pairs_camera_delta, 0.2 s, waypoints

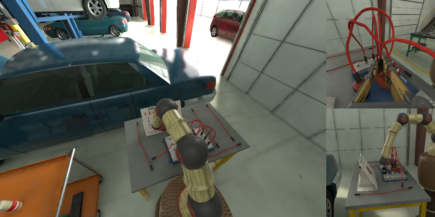R 203 230 957, 94 32 11, -16 71 -69, 17. Base. Camera 1010, 0 -70 -71

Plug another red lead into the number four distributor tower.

position x=+4 y=+2 z=+0 grip=-16 | base forward=+0 left=+0 turn_left=+0.0
